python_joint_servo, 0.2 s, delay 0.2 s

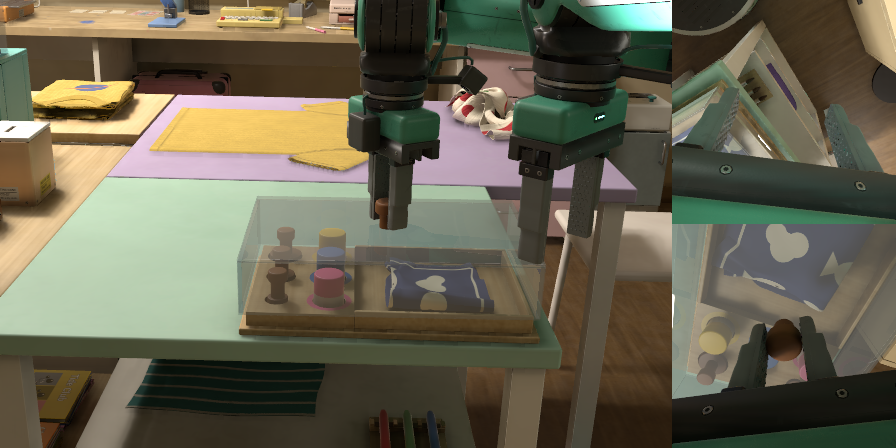R joints 93 32 -86 112 -85 94 -123, 501 -82 104, 0 0 -100, -41 91 0, 27. L joints 119 40 -101 132 111 -82 41, 388 129 160, 0 0 -100, 73 68 0, 74. Torso joints 466. Base. Camera 640 801 424, -9 -93 -35, -100 8 2
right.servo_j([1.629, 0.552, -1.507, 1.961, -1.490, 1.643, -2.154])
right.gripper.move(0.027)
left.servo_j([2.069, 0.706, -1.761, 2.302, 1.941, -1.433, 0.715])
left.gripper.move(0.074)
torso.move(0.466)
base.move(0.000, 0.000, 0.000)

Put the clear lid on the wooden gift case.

right.servo_j([1.609, 0.555, -1.535, 1.966, -1.519, 1.613, -2.154])
right.gripper.move(0.000)
left.servo_j([2.066, 0.705, -1.763, 2.303, 1.937, -1.430, 0.716])
torso.move(0.467)
